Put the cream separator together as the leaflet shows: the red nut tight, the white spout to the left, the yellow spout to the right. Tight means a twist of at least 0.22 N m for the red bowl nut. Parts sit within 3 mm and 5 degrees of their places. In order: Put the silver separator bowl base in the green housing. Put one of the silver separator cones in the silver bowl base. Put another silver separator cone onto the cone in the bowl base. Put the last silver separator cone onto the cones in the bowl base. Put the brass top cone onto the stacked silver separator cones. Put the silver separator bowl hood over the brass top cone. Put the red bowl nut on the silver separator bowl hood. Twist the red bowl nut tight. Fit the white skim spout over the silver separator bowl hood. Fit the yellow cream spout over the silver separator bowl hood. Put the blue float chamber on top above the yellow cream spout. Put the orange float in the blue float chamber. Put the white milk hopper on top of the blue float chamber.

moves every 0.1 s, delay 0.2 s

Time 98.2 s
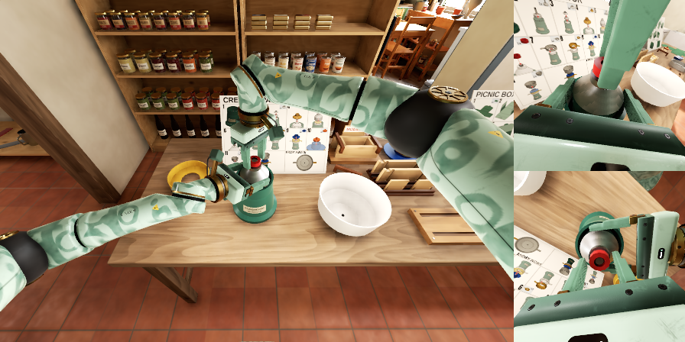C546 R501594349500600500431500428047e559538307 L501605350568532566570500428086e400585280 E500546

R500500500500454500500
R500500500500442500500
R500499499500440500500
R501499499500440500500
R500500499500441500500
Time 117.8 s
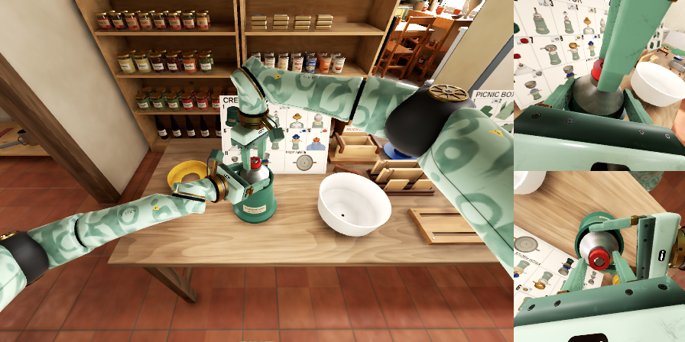C546 R500595349500600500432500427047e559537307 L501605350568532566570500428086e400585280 E500546

R500500499500476500500
R500499499500454500500
R500499500500443500500
R500499500500440500500
R500500500500440500500
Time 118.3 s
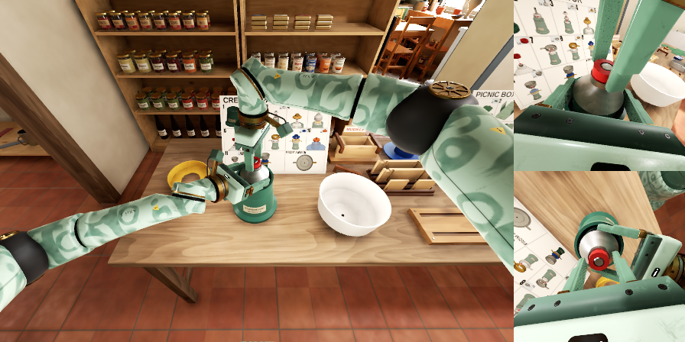C546 R500595349500600500470500405047e559536307 L501605350568531566570500428086e400585280 E500546

R500500499500441500500
R501499499500440500500
R501499500500440500500
R500500500500441500500
R500499500500441500500
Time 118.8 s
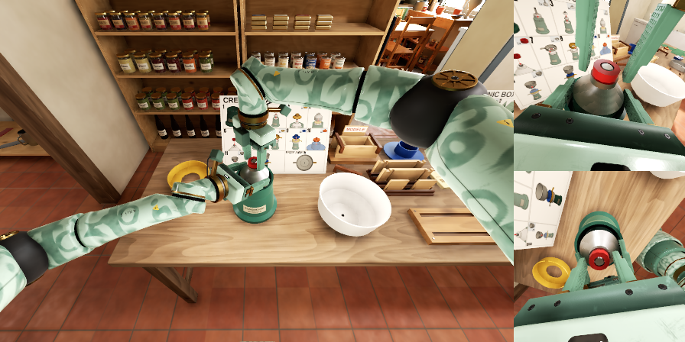C546 R500595349500600500571500429047e559533306 L501605350568531566570500428086e400585280 E500546

R500499499500441500500
R500499499500440500500
R500500500500440500500
R500500500500440500500
R500499500500440500500
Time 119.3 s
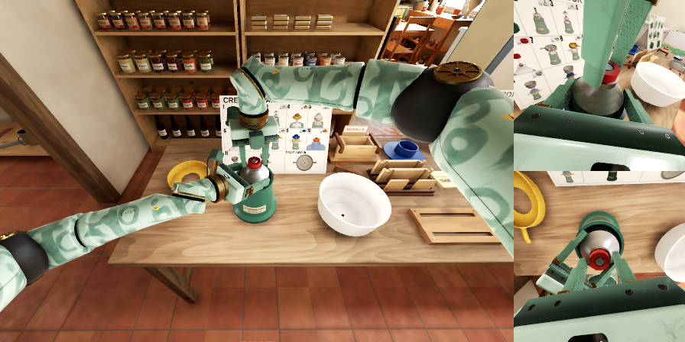C546 R500595349500600500595499530047e558530306 L501605350568531566570500428086e400585280 E500546

R500499499500440500500
R500499499500441500500
R501500499499441500500
R501500500499440500500
R500499500500441500500
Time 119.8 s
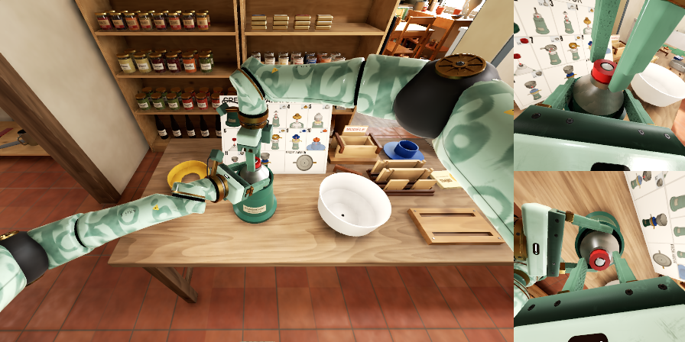C546 R500595349501600501517499598047e557528306 L501605350568531566570500428086e400585280 E500546

R500499500500441500500
R500500499500440500500
R501500500500440500500
R501499500499445500500
R500499499499464500500
